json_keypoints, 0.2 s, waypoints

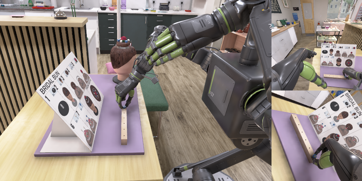R 473 -119 802, 7 -12 -99, 86 51 0, 4, tips 15 33 124, 16 60 125, 7 44 67, -10 40 60, -21 40 54. L 358 149 1139, 30 -53 -80, -92 -37 -10, 96, tips 15 12 123, 21 -106 124, 4 -106 125, -13 -107 122, -28 -104 102. Base. Camera 471 631 1285, -6 -88 -47, -100 5 3
{"right": {"points": [465.0, -104.3, 920.4, 462.6, -124.7, 801.6, 483.0, -112.5, 801.5], "thumb": [15.5, 33.2, 124.0], "index": [15.6, 60.2, 125.3], "middle": [6.8, 43.9, 67.3], "ring": [-9.7, 40.0, 59.7], "little": [-20.7, 39.8, 54.1]}, "left": {"points": [321.6, 212.2, 1234.8, 304.4, 127.5, 1133.3, 411.3, 170.8, 1145.3], "thumb": [15.0, 12.0, 123.1], "index": [21.1, -105.7, 124.2], "middle": [4.0, -106.2, 125.3], "ring": [-12.6, -106.9, 121.5], "little": [-28.2, -104.4, 102.2]}, "base": [0.0, 0.0, 0.000]}

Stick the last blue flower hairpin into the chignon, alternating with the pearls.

{"right": {"points": [465.0, -104.3, 920.4, 464.3, -123.7, 801.6, 481.4, -113.5, 801.5], "thumb": [16.3, 43.6, 121.1], "index": [17.7, 50.3, 122.3], "middle": [6.8, 43.9, 64.3], "ring": [-9.7, 41.0, 56.7], "little": [-20.7, 39.9, 52.1]}, "left": {"points": [321.4, 212.3, 1234.7, 304.3, 127.5, 1133.3, 411.2, 170.8, 1145.4]}}
